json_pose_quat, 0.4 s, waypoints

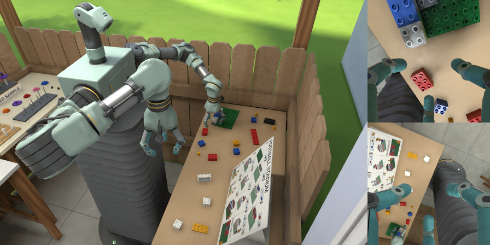R 383 -269 481, -1 0 -100, -98 17 1, 60, tips 0 -38 146, 33 19 147, -33 19 146. L 402 368 70, -3 1 -100, 100 9 -3, 75, tips 0 46 147, 39 -22 147, -39 -22 147. Base. Camera 619 -758 1014, -25 73 -64, 96 29 -5
{"right": {"position": [0.383, -0.269, 0.481], "rotation": [0.001, 0.643, -0.766, -0.002], "gripper": 0.060, "thumb": [0.000, -0.038, 0.146], "index": [0.033, 0.019, 0.147], "middle": [-0.033, 0.019, 0.146]}, "left": {"position": [0.402, 0.368, 0.070], "rotation": [0.012, -0.676, -0.737, 0.007], "gripper": 0.075, "thumb": [0.000, 0.046, 0.147], "index": [0.039, -0.022, 0.147], "middle": [-0.039, -0.022, 0.147]}, "base": [0.000, 0.000, 0.000]}

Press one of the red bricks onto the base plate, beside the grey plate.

{"right": {"gripper": 0.059, "thumb": [0.000, -0.037, 0.146], "index": [0.034, 0.018, 0.147]}, "left": {"position": [0.393, 0.338, 0.060], "rotation": [0.001, -0.663, -0.749, 0.001], "gripper": 0.076, "index": [0.040, -0.023, 0.147], "middle": [-0.040, -0.023, 0.147]}}
